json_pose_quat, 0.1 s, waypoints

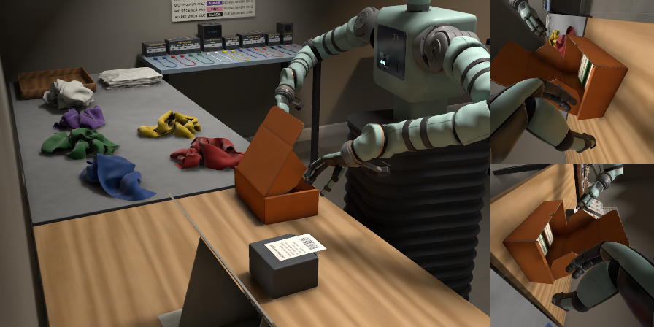R 406 -127 154, 64 15 -76, -2 98 18, 35, tips 13 16 105, 18 63 106, 3 63 105. L 372 261 125, 59 7 -81, -24 97 -10, 50, tips 13 -8 105, 18 -71 106, 4 -71 106. Base. Camera 767 1468 686, -16 -92 -37, -98 18 -2
{"right": {"position": [0.406, -0.127, 0.154], "rotation": [0.338, 0.024, 0.937, 0.089], "gripper": 0.035, "thumb": [0.013, 0.016, 0.105], "index": [0.018, 0.063, 0.106], "middle": [0.003, 0.063, 0.105]}, "left": {"position": [0.372, 0.261, 0.125], "rotation": [0.310, -0.130, 0.942, -0.008], "gripper": 0.050, "thumb": [0.013, -0.008, 0.105], "index": [0.018, -0.071, 0.106], "middle": [0.004, -0.071, 0.106]}, "base": [0.000, 0.000, 0.000]}

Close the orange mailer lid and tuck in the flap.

{"right": {"position": [0.410, -0.134, 0.183], "rotation": [0.263, 0.047, 0.960, 0.082], "gripper": 0.036}, "left": {"position": [0.396, 0.275, 0.133], "rotation": [0.210, -0.130, 0.969, 0.007], "gripper": 0.080, "thumb": [0.013, 0.009, 0.104], "index": [0.018, -0.087, 0.105], "middle": [0.004, -0.088, 0.105]}}
